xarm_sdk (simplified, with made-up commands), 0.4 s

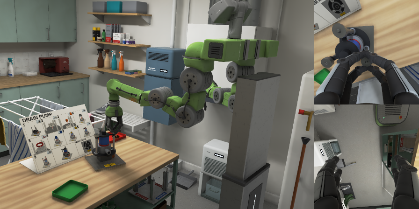R 465 -394 210, 0 0 -100, 0 100 0, 126, tips 18 -74 147, 18 74 147, -18 74 147, -18 -74 147. L 565 262 180, 0 0 -100, -33 -94 0, 0, tips 20 0 145, 18 -6 147, -18 -1 144, -18 5 146. Base. Camera -623 1213 759, 65 -71 -26, -73 -68 5
right.set_servo_cartesian([464.9, -393.9, 209.7, 179.9, -0.1, 180.0])
right.set_gripper_position(850)
right.move_thumb(18.4, -73.8, 146.7)
right.move_index(18.4, 73.6, 146.7)
right.move_middle(-18.4, 73.6, 146.7)
right.move_ring(-18.4, -73.6, 146.7)
left.set_servo_cartesian([565.1, 262.4, 180.1, 179.9, 0.2, -19.3])
left.set_gripper_position(0)
left.move_thumb(19.9, 0.3, 144.9)
left.move_index(18.4, -6.3, 147.2)
left.move_middle(-18.4, -1.3, 144.3)
left.move_ring(-18.4, 5.3, 146.2)
base.move(0.0, 0.0, 0.0)

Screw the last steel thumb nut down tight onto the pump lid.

right.set_servo_cartesian([465.3, -393.6, 209.6, 179.9, -0.1, 180.0])
left.set_servo_cartesian([565.1, 262.5, 180.6, 179.9, 0.3, 1.6])
left.set_gripper_position(45)
left.move_thumb(19.0, 14.6, 146.2)
left.move_index(18.4, -14.3, 145.9)
left.move_middle(-18.4, -14.5, 146.4)
left.move_ring(-18.4, 13.9, 146.0)
base.move(0.1, 0.1, 0.0)
